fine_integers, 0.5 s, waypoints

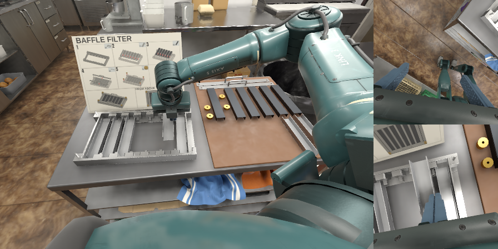R 494 -213 85, 31 -15 -94, -43 -90 1, 1. L 337 277 238, 0 1 -100, 0 -100 -1, 110. Base. Head -30 46. Camera 99 -40 490, 60 -35 -72, -50 -87 0
49440,-21285,8490,29414,-6652,5149,71,33656,27748,23816,-31339,-4,-8,11000,0,0,0,-5245,8037

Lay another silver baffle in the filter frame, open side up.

55009,-12932,7555,29371,-6827,5262,37,33662,27744,23894,-31347,-5,-14,11000,3,19,-1,-5240,8036
